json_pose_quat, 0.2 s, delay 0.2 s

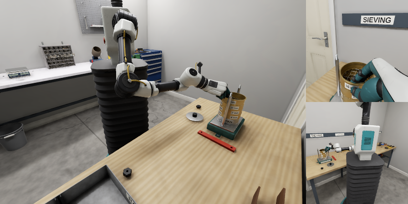R 467 -443 188, 65 15 -75, 53 -80 30, 0, tips 15 38 124, 24 51 126, 6 52 125, -10 43 56, -22 42 51. Base. Camera -82 -977 484, 25 86 -45, 96 -28 0
{"arm": {"position": [0.467, -0.443, 0.188], "rotation": [0.043, 0.880, 0.316, 0.351], "gripper": 0.000, "thumb": [0.015, 0.038, 0.124], "index": [0.024, 0.051, 0.126], "middle": [0.006, 0.052, 0.125], "ring": [-0.010, 0.043, 0.056], "little": [-0.022, 0.042, 0.051]}, "base": [0.000, 0.000, 0.000]}

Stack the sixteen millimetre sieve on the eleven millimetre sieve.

{"arm": {"position": [0.466, -0.443, 0.189], "rotation": [0.044, 0.880, 0.316, 0.351], "gripper": 0.003, "thumb": [0.014, 0.034, 0.124], "index": [0.024, 0.055, 0.126], "middle": [0.006, 0.055, 0.125], "little": [-0.021, 0.042, 0.051]}}
